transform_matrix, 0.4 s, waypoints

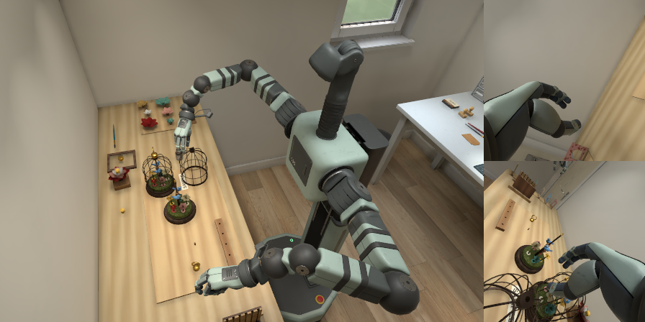R 486 -305 225, 10 18 -98, 57 80 20, 38, tips 12 14 104, 20 64 105, 6 64 105, -9 34 55. L 531 328 303, 42 2 -91, -88 27 -39, 32, tips 12 -17 104, 20 -62 105, 6 -62 105, -8 -33 55. Base. Camera 579 655 1113, -24 -66 -71, -95 30 4
right matrix: -0.819 0.566 0.097 0.486 0.574 0.799 0.180 -0.305 0.025 0.203 -0.979 0.225; gripper: 0.038; thumb: 0.012 0.014 0.104; index: 0.020 0.064 0.105; middle: 0.006 0.064 0.105; ring: -0.009 0.034 0.055
left matrix: -0.233 -0.879 0.415 0.531 -0.964 0.266 0.024 0.328 -0.131 -0.394 -0.909 0.303; gripper: 0.032; thumb: 0.012 -0.017 0.104; index: 0.020 -0.062 0.105; middle: 0.006 -0.062 0.105; ring: -0.008 -0.033 0.055
base: 0.000 0.000 0.000

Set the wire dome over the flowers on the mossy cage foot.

right matrix: -0.979 0.206 0.016 0.465 0.206 0.976 0.071 -0.323 0.000 0.073 -0.997 0.229; index: 0.020 0.065 0.105
left matrix: -0.233 -0.879 0.416 0.531 -0.964 0.266 0.023 0.328 -0.131 -0.395 -0.909 0.303
